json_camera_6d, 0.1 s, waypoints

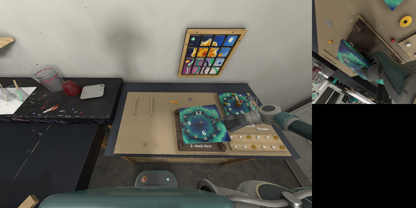R 314 91 562, -100 1 0, 1 52 85, 5, tips 16 51 121, 20 72 125, 4 71 124, -13 69 121, -27 69 109. Base. Head 0 54. Camera 1441, 0 -59 -81
{"arm": {"position": [0.314, 0.091, 0.562], "rotation": [-0.007, -0.854, 0.520, 0.008, 0.520, 0.854], "gripper": 0.005, "thumb": [0.016, 0.051, 0.121], "index": [0.020, 0.072, 0.125], "middle": [0.004, 0.071, 0.124], "ring": [-0.013, 0.069, 0.121], "little": [-0.027, 0.069, 0.109]}, "base": [0.000, 0.000, 0.000], "head": [0.002, 0.942]}

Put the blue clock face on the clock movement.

{"arm": {"position": [0.313, 0.094, 0.563], "rotation": [-0.009, -0.868, 0.496, 0.026, 0.496, 0.868], "gripper": 0.000, "thumb": [0.017, 0.076, 0.106], "index": [0.020, 0.052, 0.120], "middle": [0.004, 0.062, 0.122], "ring": [-0.013, 0.068, 0.121], "little": [-0.027, 0.069, 0.109]}, "base": [0.000, -0.001, 0.000], "head": [0.001, 0.941]}
